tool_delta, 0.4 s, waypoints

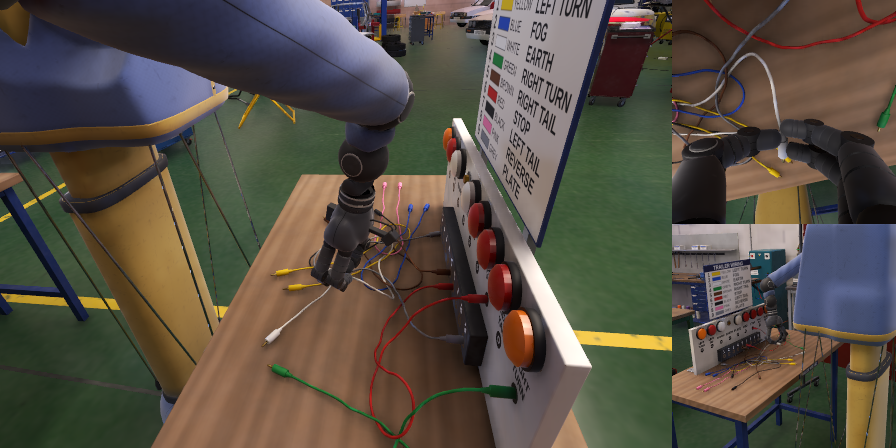R -16 457 539, -17 98 11, -55 0 -83, 1, tips 0 -15 159, 15 5 159, -15 14 161. Base. Camera 538, -3 53 85, 100 6 0

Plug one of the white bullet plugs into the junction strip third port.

R508458498515500567499t500509495i500495497m500492496 B500500500
